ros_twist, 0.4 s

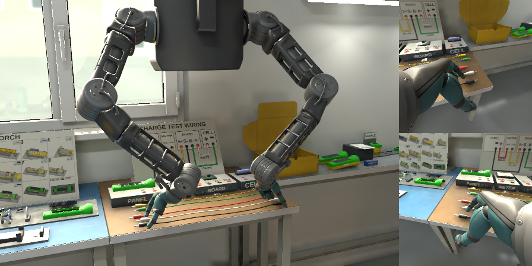R 202 -242 38, -3 -52 -85, -100 8 -2, 47, tips 15 5 123, 15 89 123, 6 43 74, -10 40 66. L 196 241 37, 0 53 -85, 100 2 2, 48, tips 15 -4 124, 15 -90 125, 6 -43 74, -10 -40 66. Base. Camera 1320 -422 543, -93 30 -19, 31 95 -2

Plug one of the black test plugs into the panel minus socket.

right_twist: {linear: {x: -0.005, y: -0.003, z: -0.027}, angular: {x: 0.00, y: -0.05, z: 0.05}}
right_gripper: {position: 0.047}
right_thumb: {thumb_x: 0.000, thumb_y: 0.000, thumb_z: 0.000}
right_index: {index_x: 0.000, index_y: 0.000, index_z: 0.000}
right_middle: {middle_x: 0.000, middle_y: 0.000, middle_z: 0.000}
right_ring: {ring_x: 0.000, ring_y: 0.000, ring_z: 0.000}
left_twist: {linear: {x: -0.015, y: 0.029, z: -0.040}, angular: {x: 0.00, y: -0.05, z: 0.03}}
left_gripper: {position: 0.049}
left_thumb: {thumb_x: 0.000, thumb_y: 0.000, thumb_z: 0.000}
left_index: {index_x: 0.000, index_y: 0.000, index_z: 0.000}
left_middle: {middle_x: 0.000, middle_y: 0.000, middle_z: 0.000}
left_ring: {ring_x: 0.000, ring_y: 0.000, ring_z: 0.000}
cmd_vel: {linear: {x: 0.000, y: 0.000}, angular: {z: 0.000}}
